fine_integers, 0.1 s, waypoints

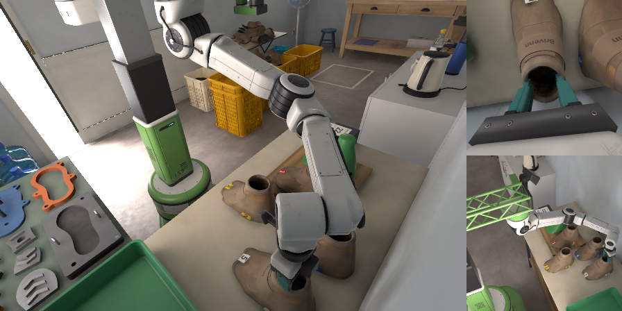R 878 -221 137, 2 1 -100, 0 100 1, 46. Base. Camera 987 -451 701, -58 51 -63, 71 70 -9
87754,-22131,13700,74,31166,114,4561,0,0,0

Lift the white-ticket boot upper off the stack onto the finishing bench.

87718,-22173,13768,100,31137,125,3561,-1,27,-5
